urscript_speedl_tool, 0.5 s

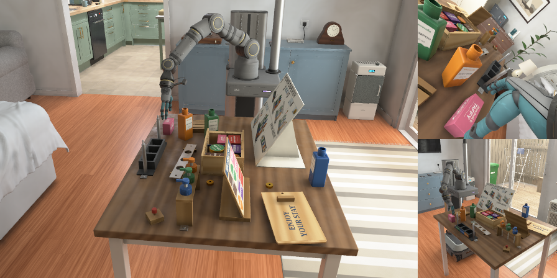R -183 597 1465, 0 100 0, -14 0 -99, 81, tips 13 -11 103, 18 89 104, 4 89 105. Base. Camera 692, 1 44 90, 100 -1 0

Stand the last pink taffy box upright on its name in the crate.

speedl(in_tool([0.000, -0.001, 0.009, 0.00, 0.00, 0.00]), a=5)
rq_move(0)
set_thumb([0.000, 0.000, 0.000])
set_index([0.000, 0.000, 0.000])
set_middle([0.000, 0.000, 0.000])
set_base([0.000, 0.000, 0.000])
